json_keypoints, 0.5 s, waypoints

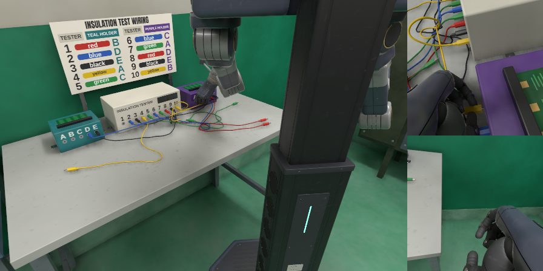R 441 -340 155, -3 41 -91, 100 9 0, 12, tips 17 28 106, 17 66 108, 6 43 74, -10 40 66, -21 39 59. L 629 232 36, 47 8 -88, 66 -70 28, 0, tips 11 -37 105, 18 -57 109, 7 -46 62, -10 -43 56, -23 -41 51. Base. Camera -598 273 532, 87 -3 -50, -6 -100 -3
{"right": {"points": [445.1, -388.7, 264.4, 425.2, -341.5, 154.7, 456.9, -338.7, 154.8], "thumb": [17.3, 27.9, 106.5], "index": [17.3, 66.1, 107.6], "middle": [6.2, 43.4, 73.9], "ring": [-9.7, 40.0, 66.0], "little": [-21.1, 39.4, 59.4]}, "left": {"points": [572.6, 222.2, 141.8, 635.2, 225.2, 39.0, 622.1, 239.2, 33.3], "thumb": [10.6, -37.3, 105.5], "index": [18.5, -56.8, 108.8], "middle": [6.7, -45.7, 62.3], "ring": [-10.5, -42.8, 56.2], "little": [-22.6, -41.5, 51.0]}, "base": [0.0, 0.0, 0.000]}

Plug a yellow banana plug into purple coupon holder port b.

{"right": {"points": [448.0, -387.4, 263.6, 427.7, -340.3, 153.9, 459.7, -337.5, 153.9], "index": [17.4, 66.2, 107.6], "middle": [6.1, 43.8, 73.4], "ring": [-9.9, 40.2, 65.8], "little": [-20.9, 39.5, 59.5]}, "left": {"points": [570.9, 223.4, 141.0, 634.8, 223.6, 39.0, 622.4, 238.1, 33.2], "thumb": [20.9, -58.8, 91.6], "index": [23.5, -33.8, 92.3], "middle": [6.7, -45.7, 62.4], "ring": [-10.6, -42.8, 56.1], "little": [-22.2, -41.5, 51.0]}, "base": [0.6, 0.3, 0.000]}
